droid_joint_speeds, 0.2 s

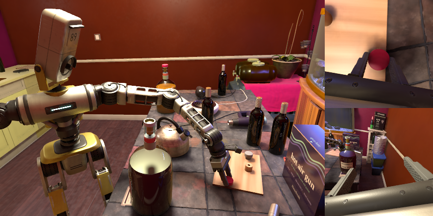R joints 5 56 76 130 -54 89 -23, 248 -321 491, 71 69 -13, 68 -62 40, 110. L joints 69 67 -90 62 -99 50 31, 507 572 37, 31 18 -93, 51 -86 0, 46. Torso joints 389. Base. Camera 1028 -4 707, -82 42 -39, 48 88 -5

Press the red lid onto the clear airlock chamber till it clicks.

[0.00, 0.00, 0.00, 0.00, 0.00, 0.00, 0.00, 0.00, 0.26, 0.26, 0.06, 0.64, -0.21, 0.35, 0.19, 0.67, 0.000, 0.000, 0.000, 0.00]
